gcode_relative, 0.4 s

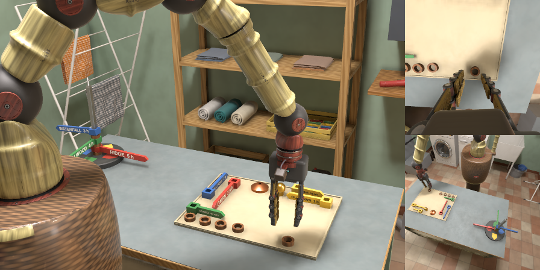R 325 -549 909, 0 1 -100, -20 -98 -1, 45. Base. Camera -784 -541 1619, 90 17 -39, 17 -99 -4

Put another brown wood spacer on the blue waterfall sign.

G91 G1 X-5.0 Y-6.4 Z-4.6
